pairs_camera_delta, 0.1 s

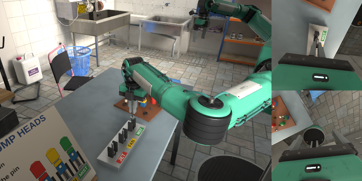R 408 -337 1254, -3 86 50, 66 -36 66, 110. L -14 86 861, -3 86 51, 90 24 -36, 7. Camera 642, 3 -86 -50

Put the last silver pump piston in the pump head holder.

R: position x=+0 y=+0 z=+0 rotation rx=+0.0 ry=-0.1 rz=+0.0 | L: position x=-1 y=+6 z=+3 rotation rx=-0.1 ry=+0.0 rz=+0.0 grip=-1
